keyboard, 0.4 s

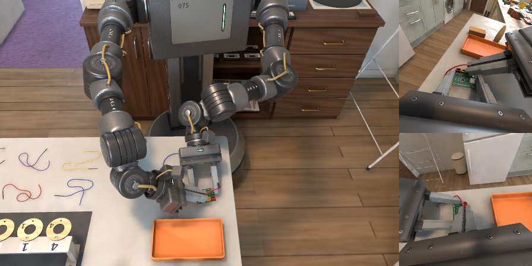R 19 744 470, 80 58 16, 20 -1 -98, 4. L 27 758 494, 14 53 -84, -99 0 -17, 49. Camera 773, 1 73 68, 100 -2 0

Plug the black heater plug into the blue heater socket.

R> r1 w1 z10 L> d1 r2 z15
